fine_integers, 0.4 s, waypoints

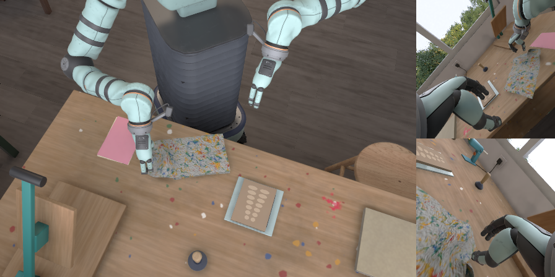R 461 -354 56, -1 1 -100, 91 -42 -1, 34, tips 13 16 104, 18 62 106, 4 63 105. L 470 -30 212, 0 0 -100, -71 71 0, 48, tips 12 -9 104, 18 -69 105, 3 -70 105. Camera 888 -377 968, -41 20 -89, 42 91 1
46084,-35449,5551,-26381,-16864,96,3427,1261,1557,10406,1843,6239,10601,364,6251,10520,47048,-2987,21212,12008,-28990,45,4769,1230,-942,10434,1815,-6934,10491,318,-7009,10542

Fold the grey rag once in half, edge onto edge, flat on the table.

46234,-37257,5772,-26149,-16711,417,3573,1240,1540,10436,1824,6405,10580,366,6348,10512,47045,-2974,21210,12011,-28993,44,4771,1233,-893,10512,1836,-6989,10562,311,-7039,10527
